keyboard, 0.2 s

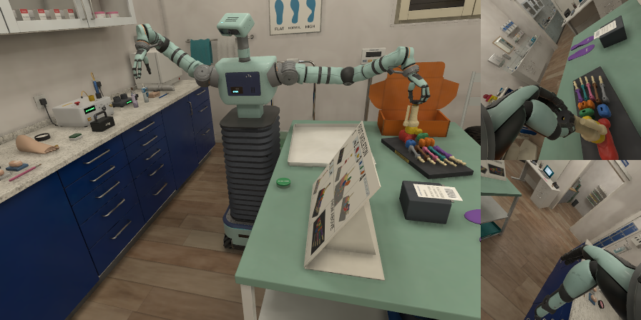R -474 204 1426, 0 100 0, -27 0 -96, 81, tips 13 -10 103, 18 89 104, 3 90 105. L 727 377 1239, 0 100 0, -50 0 86, 23, tips 13 -21 105, 19 -56 105, 3 -57 105. Base. Camera 600, -3 44 90, 100 8 0

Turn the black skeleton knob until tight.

L> w1 e20 x15
